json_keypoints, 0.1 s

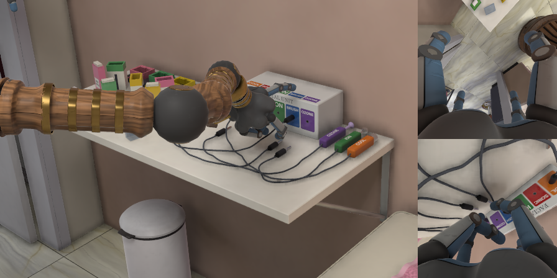R 921 -335 935, 62 2 -79, 79 2 62, 84, tips 0 35 122, 22 0 178, 0 139 161, -22 0 179. L 663 542 1244, 0 0 -100, 0 -100 0, 195, tips 0 110 179, 110 0 179, 0 -110 179, -110 0 179. Base. Camera -385 -1433 1783, 62 64 -45, 69 -72 -7
{"right": {"points": [847.2, -337.2, 1029.7, 880.1, -336.3, 903.0, 962.3, -334.2, 967.5], "thumb": [0.0, 34.7, 122.2], "index": [21.9, 0.3, 178.4], "middle": [0.0, 138.7, 161.2], "ring": [-22.4, 0.0, 178.8]}, "left": {"points": [663.3, 542.3, 1364.2, 662.9, 434.6, 1244.3, 663.0, 650.0, 1244.2], "thumb": [0.0, 109.8, 178.8], "index": [109.8, 0.0, 178.8], "middle": [0.0, -109.9, 178.8], "ring": [-109.8, 0.0, 178.8]}, "base": [0.0, 0.0, 0.000]}

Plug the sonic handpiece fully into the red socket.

{"right": {"points": [847.5, -338.6, 1026.1, 880.1, -338.5, 899.3, 962.6, -335.7, 963.7], "thumb": [0.0, 34.6, 122.3], "index": [21.7, 0.3, 177.6], "middle": [0.0, 140.1, 160.1], "ring": [-21.8, 0.3, 178.1]}, "left": {"points": [662.8, 542.2, 1364.3, 662.7, 434.5, 1244.3, 662.7, 649.9, 1244.4]}, "base": [-0.1, 0.0, 0.000]}
